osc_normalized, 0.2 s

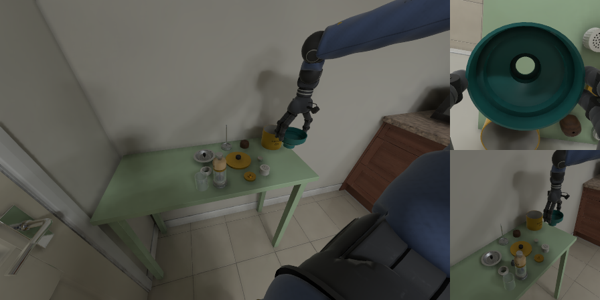R 528 -654 1039, 0 0 -100, 17 99 0, 127, tips 0 -75 177, 15 74 178, -15 74 178. Base. Camera 130 -51 1402, 71 -40 -59, -49 -87 0

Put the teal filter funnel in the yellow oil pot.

[0.148, -0.021, 0.128, 0.000, 0.000, 0.000, -0.47, 0.000, 0.000, 0.000, 0.000, 0.000, 0.000, 0.000, 0.000, 0.000, 0.000, 0.000, 0.000]
